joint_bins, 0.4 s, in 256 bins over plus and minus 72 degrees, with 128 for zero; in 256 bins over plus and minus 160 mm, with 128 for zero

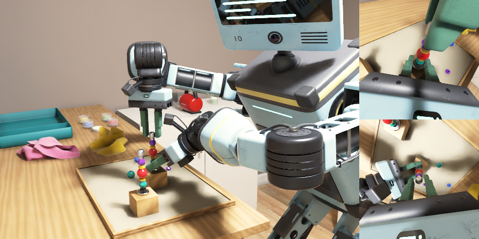R joints 135 27 -80 96 -77 104 -152, 501 -107 166, 0 0 -100, 68 -73 0, 27. L joints 122 19 -95 116 39 -54 66, 500 -105 71, 53 -62 -58, -76 -64 0, 29. Torso joints 338. Base. Camera 835 784 445, -41 -88 -25, -90 43 -3

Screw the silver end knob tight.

128 128 128 128 128 128 127 0 128 128 128 128 128 128 128 47 128 128 128 128
